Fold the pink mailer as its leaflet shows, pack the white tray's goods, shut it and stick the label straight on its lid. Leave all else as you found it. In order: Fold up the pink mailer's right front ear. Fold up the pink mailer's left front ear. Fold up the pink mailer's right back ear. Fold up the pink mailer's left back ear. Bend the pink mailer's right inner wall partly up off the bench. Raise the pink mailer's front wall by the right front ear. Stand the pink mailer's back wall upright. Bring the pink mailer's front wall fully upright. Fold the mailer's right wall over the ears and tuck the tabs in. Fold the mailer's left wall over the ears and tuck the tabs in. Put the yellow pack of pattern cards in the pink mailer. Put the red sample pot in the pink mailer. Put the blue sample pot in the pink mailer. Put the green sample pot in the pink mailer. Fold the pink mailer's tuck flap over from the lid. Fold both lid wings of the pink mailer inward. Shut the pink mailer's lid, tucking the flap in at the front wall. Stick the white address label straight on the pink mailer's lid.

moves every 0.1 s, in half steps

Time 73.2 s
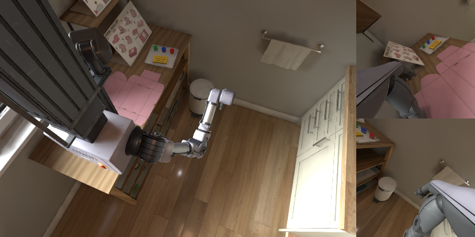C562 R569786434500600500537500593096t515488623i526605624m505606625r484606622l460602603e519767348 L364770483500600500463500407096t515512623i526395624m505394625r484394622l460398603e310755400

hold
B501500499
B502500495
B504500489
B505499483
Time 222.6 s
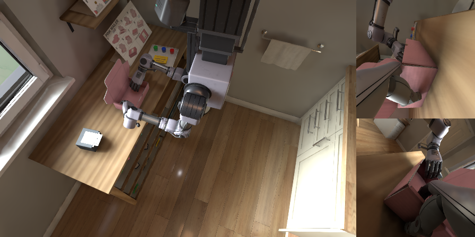C562 R422817486471596503467493406050t515514624i523579625m505579625r486580622l465580610e514776477 L403814436436569534470519406012t515460625i522435624m505433624r487433621l467431609e503781382

L504526502t501491497
L505530503
L506532501l500501500
L506532501
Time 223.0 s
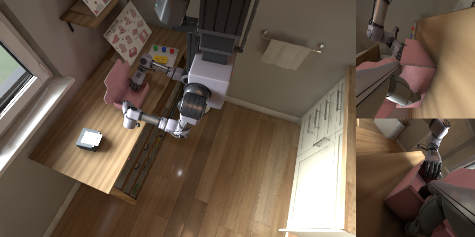C562 R422817486471596503467493406050t516514624i523579625m505579625r486580622l465580610e514776477 L403815437437570534471520406013t513460625i522434624m505432624r487434621l467430609e503781382

Rt501508499i500498500
hold
hold
R509522495t501505500i500501501m500503500r500502500l500502500 L506526501t503493498l500500501
R509516495i500502501 L506522501t503502500i500497501m500499501r500498500l500499500
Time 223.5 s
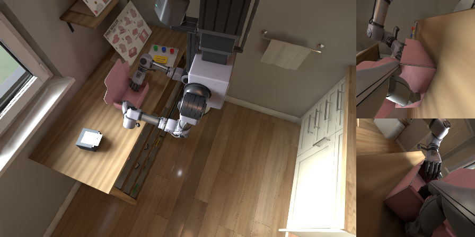C562 R422817486471596503467493406050t515514624i523579625m505580625r486580622l465580610e514776477 L403815436438571534471520406013t512460624i522434624m505432624r487434621l467430609e502781382

R509508495t500504500 L505514503t503513500i500495501m500497501r500495500l500498500
R509498495i500503500l500501500 L504502500t502517500i500495501m500497501r500495500l499497500
R506482496501498498500i500503500 L504486497t501515499r500496500
R501462498t500502500 L501466498t500508500m500499500l500499500
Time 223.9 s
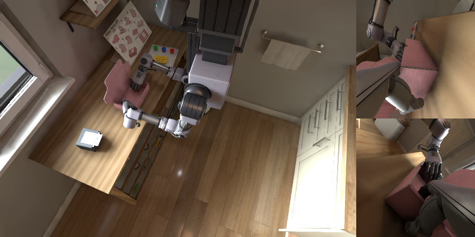C562 R423817485472596502468493406051t515516624i524581626m505582625r486582622l465582610e514777477 L403814437438571534471519406030t515474625i523429625m505429625r487429621l467428610e502781383

R497446501 L499450502
R503440504497500501500t500496500i500499500 L503444499500502500500
R510442511492502503500t500495500i500499500 L503448493500502491500
R518448522486506506500 L505454489502502483500
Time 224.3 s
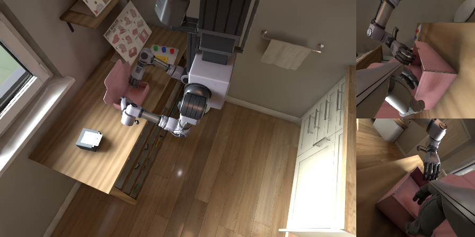C562 R423804486471596501468491406052t515515624i524582626m505582625r486582622l465582610e513776478 L404803436438570535470520407035t515479625i523429625m505428625r487428621l467427610e502780384

R526454533479508512500 L506462483503502475500
R532462540473508514500 L509474478504504469500
R534466541473508514500 L508476475505506467500
R528472534477508511500 L508476475505506467500
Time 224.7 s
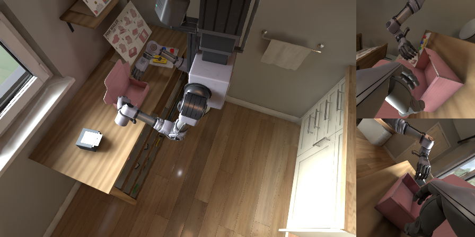C562 R429793494462591487464472411055t515512624i524582626m505582625r486582622l465582610e526778496 L406795432457581538473529408035t515479625i523429625m505428625r487428621l467427610e494780377

R519482520483506507500 L507478477505504467500
R510492511489504504500 L506482478503504470500
R504498506495502502500 L503488484501504479500
L503494493502502486500
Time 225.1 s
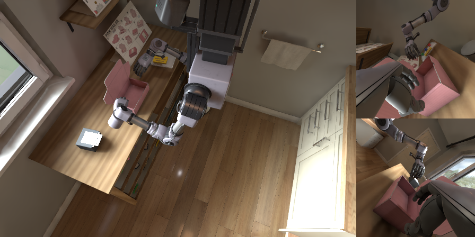C562 R432790496458588480462463415055t515512624i524582626m505582625r486582622l465582610e533777504 L408791427476588541477536410035t515479625i523429625m505428625r487428621l467427610e487778369

L502498496
hold
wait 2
R500500500
hold
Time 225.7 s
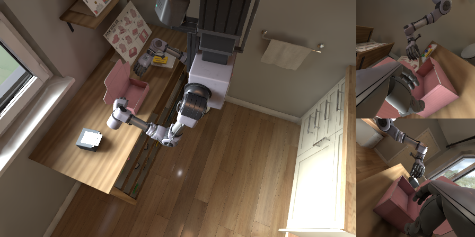C562 R432791496458588480462463415055t515512624i524582626m505582625r486582622l465582610e533777504 L409791427478588542478538410035t515479625i523429625m505428625r487428621l467427610e486778368

L498500504
hold
hold
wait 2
Rt500497501i500504501m500501500r500499500
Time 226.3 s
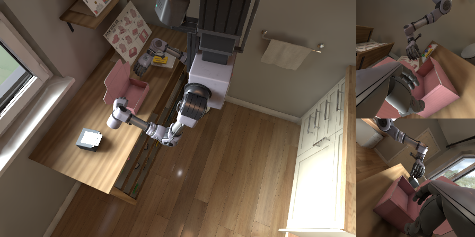C562 R432791496458588480462463415055t515512624i524582626m505582625r486582622l465582610e533777504 L408791427478588542478538410035t515479625i523429625m505428625r487428621l467427610e486778368

Rt500490501i501511501m500507501r501485495l501493500
Rt500482500i502519500m500516501r502468480l505474493
Rt500480498i502518498m500521500r503461456l509456471
Rm500517499r501476453l506465454
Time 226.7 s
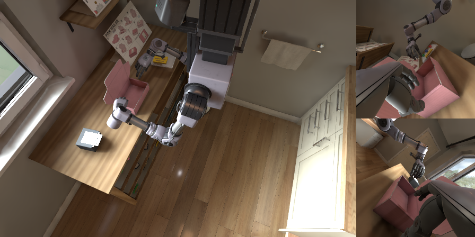C562 R432791496458588480462463415089t515495625i525601626m505597627r489548599l471553601e533777504 L408791427478588542478538410035t515479625i523429625m505428625r487428621l467427610e486778368

Ri500505499r500492468
hold
Rr500500496l500500495
Rt500499500l500501496
hold
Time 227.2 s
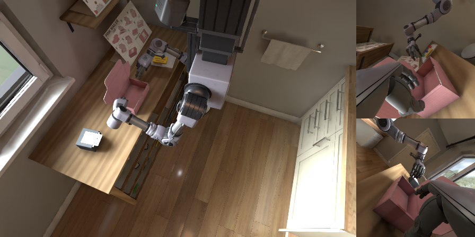C562 R432791496458588480462463415096t515488623i526606624m505606626r489540567l473537562e533777504 L408791427478588542478538410035t515479625i523429625m505428625r487428621l467427610e486778368

B493498504
B480493511
L506504501 B466488519
B456484524
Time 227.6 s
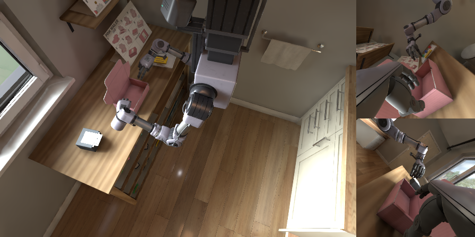C562 R438790493458588479465463414096t515488623i526606624m505606626r489540566l473538560e539777504 L416791424477588541481538409035t515479625i523429625m505428625r487428621l467427610e496778367

B453483526
B455484525
B466488519
B479493512
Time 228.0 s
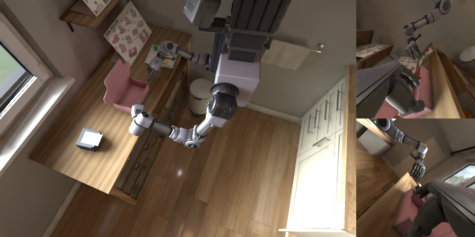C562 R454791487460588476471463412096t515488623i526606624m505606625r489540566l473538560e553777505 L437791416474588540487538408035t515479625i523429625m505428625r487428621l467427610e520778366

L496498500
hold
hold
hold
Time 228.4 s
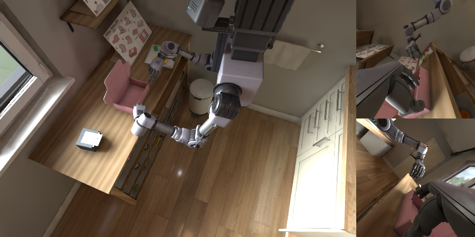C562 R454790487460588475472463412096t515488623i526606624m505606625r489540566l473538560e554777506 L438791415474588540488538408035t515479625i523429625m505428625r487428621l467427610e522778365

hold
hold
R501500512501500498500t500502501i499494502m500499500
R501502525504498497500t500506502i499492502m500495500
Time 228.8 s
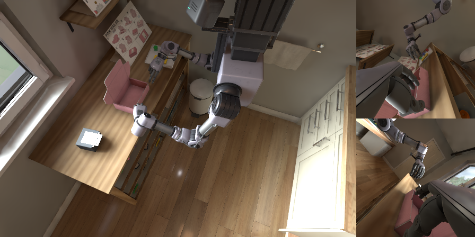C562 R454791488461589476472463412096t515488623i526604625m505606625r489540566l473538560e554776507 L438791415474588539488538408035t515479625i523429625m505428625r487428621l467427610e521778365

R502502546506496496500t500505501i499493501
R505504564510496494500t500504501m500495500
R506504580512496493500t500503500m500495500
R505504587513496491500t500508501i500497500r500500499l500500499
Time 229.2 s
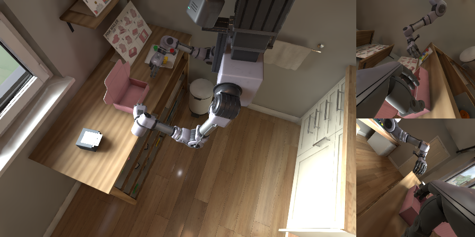C562 R455791501465592481473470408089t515494625i525597626m505600625r489540566l473538560e553772517 L438791416474588540488538408035t515479625i523429625m505428625r487428621l467427610e522778365

R505506591513496491500t500501500i500501500m500499500r500500499l500500499
R505506591513494491500t500499500i500501500m500499500r500499500l500500501
R505506591513494491500r500500501l500500501
R504508588513496491500
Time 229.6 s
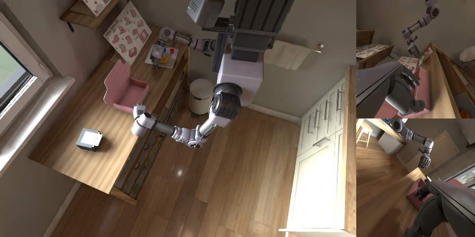C562 R457793521472595488475481405087t515495625i525598626m505598625r489540566l473538560e549764528 L438791416474588540488538408035t515479625i523429625m505428625r487428621l467427610e522778365

R505510591515496492500
R506512589515494492500
R506518585513494491500
R504524580513496491500
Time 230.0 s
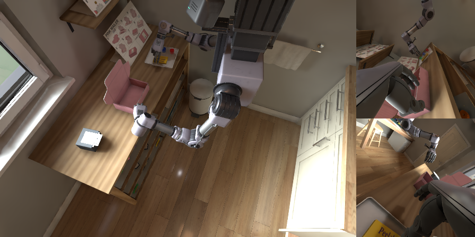C562 R458796541478598497478492403087t515495625i525598626m505597625r489540567l473538560e543758534 L438791416474588540488538408035t515479625i523429625m505428625r487428621l467427610e522778365

R505532569512498493500
R504538555510498494500
R501534534506498496500
R498524517
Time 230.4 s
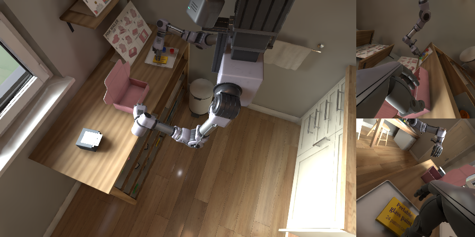C562 R459803553483598502480499402087t515495625i525598626m505597625r489540567l473538560e536754534 L438791416474588539488538408035t515479625i523429625m505428625r487428621l467427610e522778365

R499512506503500499500
hold
R500500500
hold
R502502501
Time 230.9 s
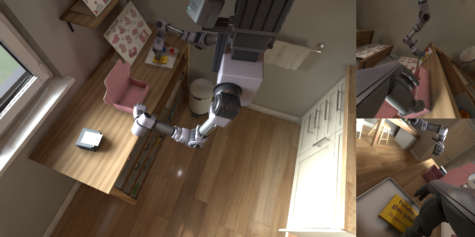C562 R459805554483599503480500402087t515495625i525598626m505597625r489540567l473538560e535754533 L438791416474588540488538408035t515479625i523429625m505428625r487428621l467427610e522778365

R500510500
R500520500
R500532500
R503542499
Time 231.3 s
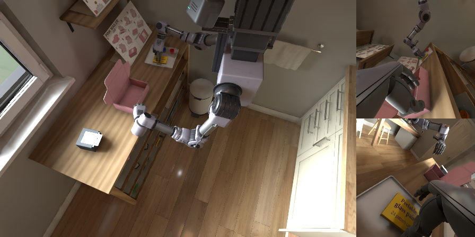C562 R459809554483599503480500402087t515495625i525598626m505597625r489540567l473538560e534755532 L438791416474588539488538408035t515479625i523429625m505428625r487428621l467427610e522778365

R501542498
R500534500
R499522502
R500514500
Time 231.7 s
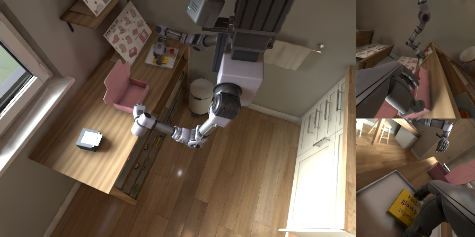C562 R459816554483599503480500402087t515495625i525598626m505597625r489540567l473538560e532755530 L438791415474588539488538408035t515479625i523429625m505428625r487428621l467427610e522778365

hold
R501506498
hold
hold
Rt500502500i500496500m500497500
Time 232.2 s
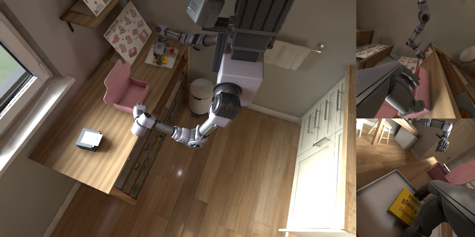C562 R459817554483599503480499402087t515495625i525598625m505597625r489540567l473538560e532755530 L438791416474588540488538408035t515479625i523429625m505428625r487428621l467427610e522778365

Rt500506500i499493500m500493500
Rt500509500i499490500m500490500
Rt500510500i499487501m500489500
Rt500510500i499488501m500495500
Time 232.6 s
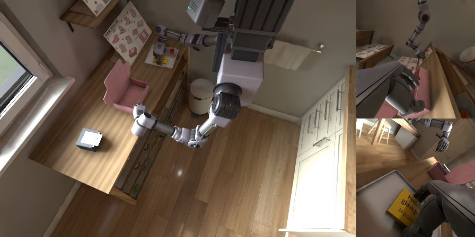C562 R459817554483598503480499402071t515504625i525593625m505587626r489540567l473538560e532755530 L438791416474588540488538408035t515479625i523429625m505428625r487428621l467427610e522778365

Rt500503500i499493501m500496500
Rt500497500m500500499
hold
hold
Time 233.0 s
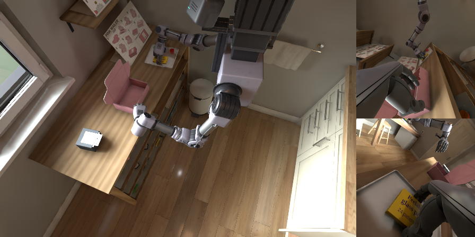C562 R459817554483598502480499402072t515502625i525592625m505587625r489540567l473538560e532755530 L438791416474588540488538408035t515479625i523429625m505428625r487428621l467427610e522778365

hold
Rt500498500m500500501
Rt500499500i500499500
Rt500505500i500497500m500497500r500500498l500500499
Rt500510500i500494500m500495499r500500497l500500497
Rt500512500i499492501m500494499r500500497
Rr500500497l500500497
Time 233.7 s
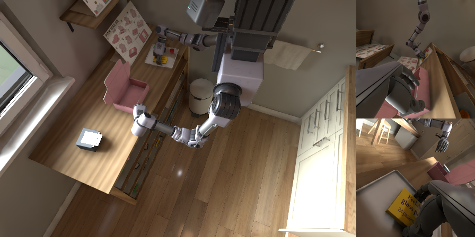C562 R459817554483598503480499402069t515505625i525592625m505586625r489540564l473538558e532755530 L438791416474588540488538408035t515479625i523429625m505428625r487428621l467427610e522778365

Rt501510500i499490501m500492499r500500497l500500498
Ri499491500m500491499r500500497l500500498
Rt500509500r500500497l500500498
Rr500501497l500500498
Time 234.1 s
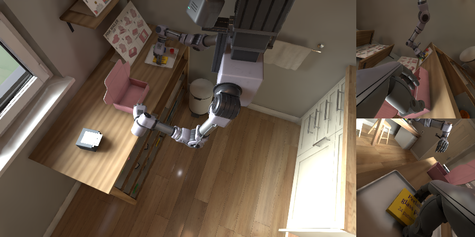C562 R459817554483598502480499402066t515506625i524589625m505586625r489540560l473538555e532755530 L438791416474588540488538408035t515479625i523429625m505428625r487428621l467427610e522778365

Rt500510500m500490499l500501498
R504502502r500501498l500501498
R504496502
R500480496r500501498l500501498
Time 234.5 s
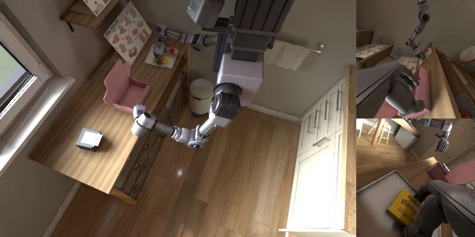C562 R460816554483599503480499402065t515505625i524586625m505585625r488541557l473539553e532755530 L438791416474588540488538408035t515479625i523429625m505428625r487428621l467427610e521778365

R492456485t500512500i500498500
R485442471500502500500
R478436454500502500500
R470442439500502500500
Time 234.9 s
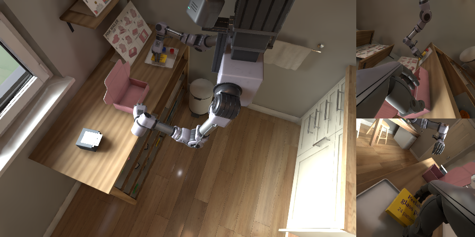C562 R456805548483598504479500402065t515505625i524586625m505585625r488542556l472539551e535757530 L438791416474588540488538408035t515479625i523429625m505428625r487428621l467427610e521778365

R462454426500504500500
R459462418
R458470416498502499500
R456476412497504501500
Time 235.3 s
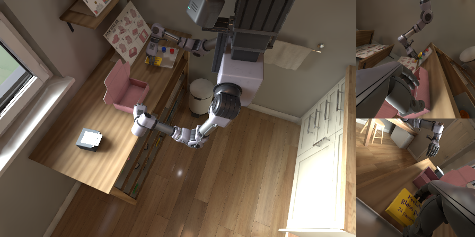C562 R448796531483599504476500403065t515505625i524586625m505585625r488542556l472539551e530761521 L438791416474588539488538408035t515479625i523429625m505428625r487428621l467427610e522778365

R456480412499504502500
R457484410500504500500
R456486412500504500500
R456490412500504500500t499512500r500501500l500501500
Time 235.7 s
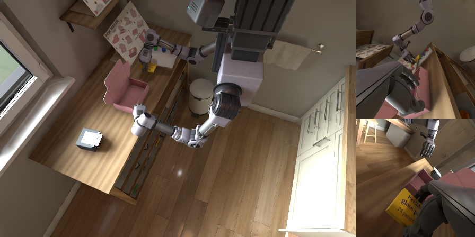C562 R438792511483598505473500404065t515505625i524586625m505585625r488542556l472539551e522763506 L438791415474588539488538408035t515479625i523429625m505428625r487428621l467427610e522778366

R457492410
R457494409500504500500
R455496409
R456502412500504500500
